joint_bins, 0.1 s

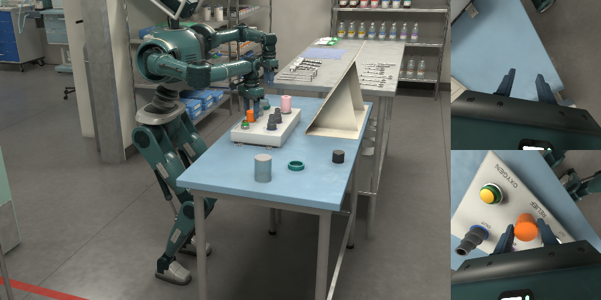R joints 90 34 -93 109 -91 87 -164, 417 -103 88, 0 0 -100, -85 52 0, 48. L joints 88 77 -87 124 -89 91 -88, 360 318 115, 0 -1 -100, -71 71 -1, 43. Torso joints 380. Base. Camera 1050 -1914 728, -36 85 -38, 93 38 -3

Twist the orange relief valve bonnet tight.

128 128 128 128 128 128 128 111 128 128 128 128 128 128 128 100 128 128 128 128
